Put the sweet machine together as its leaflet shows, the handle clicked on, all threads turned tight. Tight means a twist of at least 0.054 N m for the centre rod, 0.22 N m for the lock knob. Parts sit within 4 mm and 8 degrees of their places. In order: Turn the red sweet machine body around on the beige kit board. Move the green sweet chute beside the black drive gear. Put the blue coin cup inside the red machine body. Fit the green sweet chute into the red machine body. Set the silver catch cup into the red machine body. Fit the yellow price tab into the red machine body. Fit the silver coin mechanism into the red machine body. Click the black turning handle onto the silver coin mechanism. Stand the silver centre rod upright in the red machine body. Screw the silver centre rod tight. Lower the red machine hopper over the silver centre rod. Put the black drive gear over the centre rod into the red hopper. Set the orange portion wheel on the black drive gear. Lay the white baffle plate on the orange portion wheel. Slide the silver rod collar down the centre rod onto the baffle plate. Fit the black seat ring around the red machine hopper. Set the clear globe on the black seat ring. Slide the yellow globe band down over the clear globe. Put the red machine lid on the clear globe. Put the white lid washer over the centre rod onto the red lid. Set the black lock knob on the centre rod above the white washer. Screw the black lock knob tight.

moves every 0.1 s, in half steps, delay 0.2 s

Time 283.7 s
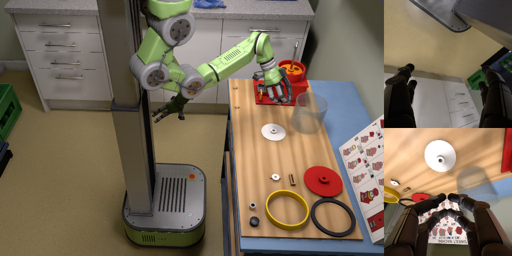C544 R595718531549582469553501585000t518491644i518507643m482505647r482493647e502687510 L468829614457587525419475447126t518574647i518426647m482426647r482574647e468703600

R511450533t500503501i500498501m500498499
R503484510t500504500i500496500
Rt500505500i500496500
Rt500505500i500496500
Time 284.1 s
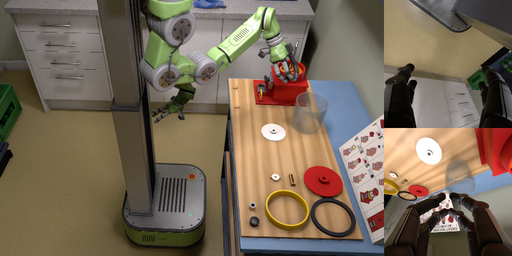C544 R598706539548582469553501585004t518490647i518510646m482506648r482493648e509681516 L468829614457587525419475447126t518574647i518426647m482426647r482574647e468703600

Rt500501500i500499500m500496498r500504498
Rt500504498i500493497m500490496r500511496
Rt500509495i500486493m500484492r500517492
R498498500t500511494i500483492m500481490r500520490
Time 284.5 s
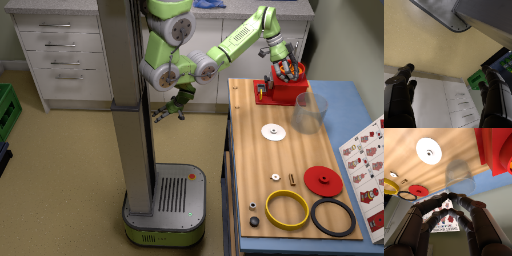C544 R598706539548582469553501585000t518493647i518507646m482506648r482494647e509681516 L468829614457587525419475447126t518574647i518426647m482426647r482574647e468703600

Rt500505498i500492497m500489495r500511495
Rt500502499i500497499m500494497r500506497
R495510494t500500499i500499499m500496497r500503497
R489532485t500492500i500507500m500506499r500494499
